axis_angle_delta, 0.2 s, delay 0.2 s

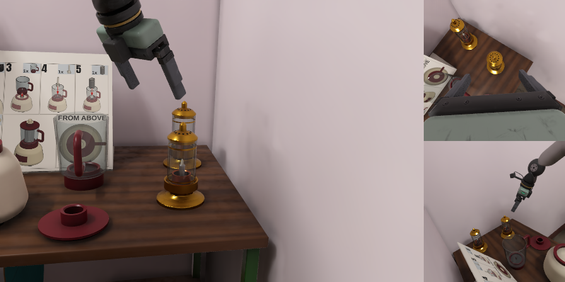R 515 409 995, 41 32 -85, 61 -79 0, 110. Camera 456 -291 1106, 23 93 -29, 97 -22 5

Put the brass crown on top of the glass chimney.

position: -0.1 -0.2 0.1; rotation: -0.58 0.78 -0.24 0.3
